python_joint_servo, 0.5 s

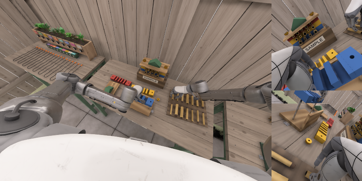R joints 64 54 -118 76 1 26 58, 592 -248 55, 1 4 -100, 19 98 4, 10, tips 15 32 134, 16 69 136, 7 47 80, -11 43 72. L joints 47 42 -91 127 5 -81 93, 481 56 151, 4 -1 -100, -97 22 -4, 36, tips 12 -12 134, 16 -80 135, 7 -48 68, -11 -47 60. Torso joints 905. Base. Camera 126 12 771, 54 11 -83, 19 -98 0
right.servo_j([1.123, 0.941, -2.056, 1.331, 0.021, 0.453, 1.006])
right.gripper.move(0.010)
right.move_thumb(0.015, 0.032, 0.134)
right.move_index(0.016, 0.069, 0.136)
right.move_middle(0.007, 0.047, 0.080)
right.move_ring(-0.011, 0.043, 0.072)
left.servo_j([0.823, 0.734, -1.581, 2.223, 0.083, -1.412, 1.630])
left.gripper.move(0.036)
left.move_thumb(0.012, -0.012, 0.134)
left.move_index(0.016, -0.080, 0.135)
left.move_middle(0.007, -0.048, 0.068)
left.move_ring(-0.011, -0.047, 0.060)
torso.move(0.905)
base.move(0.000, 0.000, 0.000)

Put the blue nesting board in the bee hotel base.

right.move_thumb(0.016, 0.031, 0.134)
right.move_index(0.016, 0.069, 0.135)
right.move_middle(0.007, 0.046, 0.080)
left.servo_j([0.804, 0.725, -1.587, 2.191, 0.061, -1.390, 1.630])
left.gripper.move(0.021)
left.move_thumb(0.012, -0.039, 0.130)
left.move_index(0.019, -0.054, 0.129)
left.move_ring(-0.011, -0.046, 0.060)
